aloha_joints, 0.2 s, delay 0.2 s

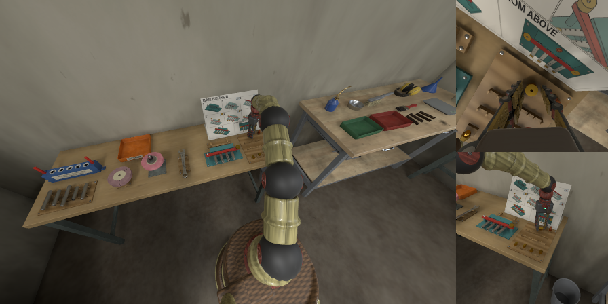R joints 23 50 18 50 0 60 -56, 751 -309 27, 0 0 -100, 54 -84 0, 39. Torso joints 213. Camera 52 160 841, 58 -23 -78, -36 -93 0
[0.407, 0.873, 0.322, 0.881, 0.001, 1.056, -0.975, 0.30, 0.213]

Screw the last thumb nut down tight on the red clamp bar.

[0.406, 0.868, 0.327, 0.885, 0.002, 1.045, -0.975, 0.15, 0.213]
